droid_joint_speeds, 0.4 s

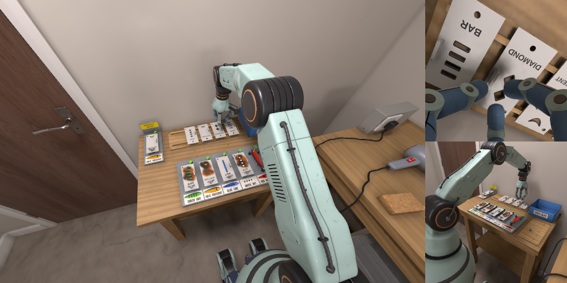R joints 2 44 60 0 66 -92, 624 -22 58, 0 0 -100, 1 100 0, 19, tips 0 -18 147, 15 9 147, -15 8 146. Torso joints 240. Base. Head -16 50. Camera 49 189 621, 62 -18 -77, -28 -96 0

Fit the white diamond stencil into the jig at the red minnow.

[0.00, 0.01, 0.02, 0.00, -0.03, 0.00, 0.87, 0.000, 0.000, 0.000, 0.000, 0.000, 0.000, 0.000, 0.000, 0.000, 0.000, 0.000, 0.000, 0.000, 0.00, 0.00]
